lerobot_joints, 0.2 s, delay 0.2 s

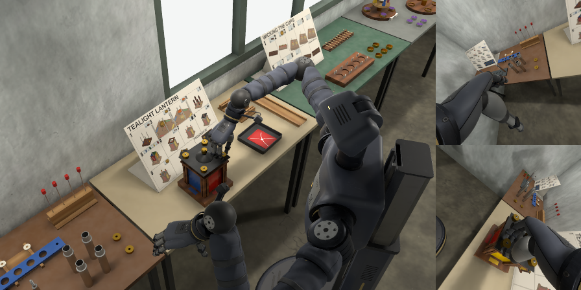R joints 104 63 -100 119 101 -53 -8, 461 -171 187, 0 -1 -100, 48 88 -1, 17, tips 15 32 124, 24 63 125, 6 64 125, -10 40 60, -21 40 54. L joints 67 64 -18 119 76 -113 38, 441 343 348, 0 0 -100, -100 0 0, 96, tips 15 12 123, 21 -106 124, 4 -106 125, -13 -107 122, -28 -104 102. Torso joints 607. Base. Camera 205 870 1287, 18 -69 -70, -97 -26 0
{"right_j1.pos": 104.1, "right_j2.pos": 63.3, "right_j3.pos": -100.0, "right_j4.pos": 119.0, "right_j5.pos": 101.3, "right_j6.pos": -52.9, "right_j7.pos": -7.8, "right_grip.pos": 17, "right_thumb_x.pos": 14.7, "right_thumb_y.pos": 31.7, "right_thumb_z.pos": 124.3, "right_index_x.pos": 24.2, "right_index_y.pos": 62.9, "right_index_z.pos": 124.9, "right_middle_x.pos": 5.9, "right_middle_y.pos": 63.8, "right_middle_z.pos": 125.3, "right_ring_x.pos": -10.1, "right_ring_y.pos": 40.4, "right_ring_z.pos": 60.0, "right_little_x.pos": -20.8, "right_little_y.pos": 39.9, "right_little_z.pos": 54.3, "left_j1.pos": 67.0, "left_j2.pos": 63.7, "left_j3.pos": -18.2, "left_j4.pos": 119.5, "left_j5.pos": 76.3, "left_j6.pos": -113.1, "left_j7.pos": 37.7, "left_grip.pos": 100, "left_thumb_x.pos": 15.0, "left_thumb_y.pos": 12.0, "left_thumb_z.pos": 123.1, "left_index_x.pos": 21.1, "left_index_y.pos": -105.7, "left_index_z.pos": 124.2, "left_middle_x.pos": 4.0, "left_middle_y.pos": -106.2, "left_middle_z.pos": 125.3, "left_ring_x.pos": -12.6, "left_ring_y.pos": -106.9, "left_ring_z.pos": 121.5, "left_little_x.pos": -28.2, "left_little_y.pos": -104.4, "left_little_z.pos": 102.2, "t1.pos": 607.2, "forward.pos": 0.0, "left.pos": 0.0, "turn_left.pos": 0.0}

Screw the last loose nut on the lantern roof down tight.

{"right_j1.pos": 110.6, "right_j2.pos": 60.7, "right_j3.pos": -105.8, "right_j4.pos": 130.4, "right_j5.pos": 70.2, "right_j6.pos": -61.1, "right_j7.pos": 53.6, "right_grip.pos": 2, "right_thumb_x.pos": 16.3, "right_thumb_y.pos": 44.0, "right_thumb_z.pos": 120.8, "right_index_x.pos": 23.0, "right_index_y.pos": 57.1, "right_index_z.pos": 123.2, "right_middle_x.pos": 5.5, "right_middle_y.pos": 56.4, "right_middle_z.pos": 122.5, "right_ring_x.pos": -10.1, "right_ring_y.pos": 41.5, "right_ring_z.pos": 57.6, "right_little_x.pos": -21.2, "right_little_y.pos": 40.8, "right_little_z.pos": 51.8, "left_j1.pos": 67.2, "left_j2.pos": 63.6, "left_j3.pos": -18.3, "left_j4.pos": 119.3, "left_j5.pos": 76.2, "left_j6.pos": -113.2, "left_j7.pos": 37.7, "left_grip.pos": 100, "left_thumb_x.pos": 15.0, "left_thumb_y.pos": 12.0, "left_thumb_z.pos": 123.1, "left_index_x.pos": 21.1, "left_index_y.pos": -105.7, "left_index_z.pos": 124.2, "left_middle_x.pos": 4.0, "left_middle_y.pos": -106.2, "left_middle_z.pos": 125.3, "left_ring_x.pos": -12.6, "left_ring_y.pos": -106.9, "left_ring_z.pos": 121.5, "left_little_x.pos": -28.2, "left_little_y.pos": -104.4, "left_little_z.pos": 102.2, "t1.pos": 606.8, "forward.pos": 0.0, "left.pos": 0.1, "turn_left.pos": 0.0}
